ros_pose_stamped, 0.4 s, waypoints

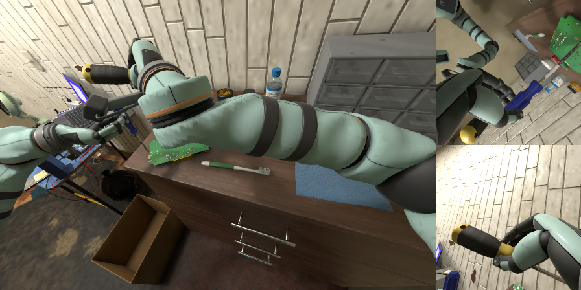R 499 304 257, 26 84 -47, 72 15 67, 20, tips 12 21 105, 17 53 105, 3 54 105. L 469 383 161, 96 -27 -1, 27 96 -3, 15, tips 13 -24 104, 18 -51 105, 3 -51 105. Camera 270 36 368, 60 31 -73, 33 -93 -13
right_pose: {position: {x: 0.4990, y: 0.3042, z: 0.2567}, orientation: {x: -0.411, y: -0.753, z: -0.504, w: 0.103}}
right_gripper: {position: 0.0198}
right_thumb: {thumb_x: 0.0121, thumb_y: 0.0210, thumb_z: 0.1046}
right_index: {index_x: 0.0170, index_y: 0.0527, index_z: 0.1053}
right_middle: {middle_x: 0.0032, middle_y: 0.0540, middle_z: 0.1046}
left_pose: {position: {x: 0.4691, y: 0.3830, z: 0.1611}, orientation: {x: 0.088, y: 0.707, z: -0.105, w: 0.694}}
left_gripper: {position: 0.0148}
left_thumb: {thumb_x: 0.0133, thumb_y: -0.0237, thumb_z: 0.1041}
left_index: {index_x: 0.0185, index_y: -0.0509, index_z: 0.1054}
left_middle: {middle_x: 0.0032, middle_y: -0.0514, middle_z: 0.1051}

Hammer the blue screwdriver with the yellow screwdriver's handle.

right_pose: {position: {x: 0.5137, y: 0.2577, z: 0.2436}, orientation: {x: -0.458, y: -0.749, z: -0.465, w: 0.119}}
right_gripper: {position: 0.0057}
right_thumb: {thumb_x: 0.0144, thumb_y: 0.0375, thumb_z: 0.0993}
right_index: {index_x: 0.0177, index_y: 0.0415, index_z: 0.1019}
right_middle: {middle_x: 0.0034, middle_y: 0.0495, middle_z: 0.1037}
left_pose: {position: {x: 0.5108, y: 0.3921, z: 0.1682}, orientation: {x: -0.034, y: 0.752, z: -0.109, w: 0.649}}
left_gripper: {position: 0.0004}
left_thumb: {thumb_x: 0.0150, thumb_y: -0.0390, thumb_z: 0.0997}
left_index: {index_x: 0.0169, index_y: -0.0397, index_z: 0.1015}
left_middle: {middle_x: 0.0035, middle_y: -0.0464, middle_z: 0.1030}
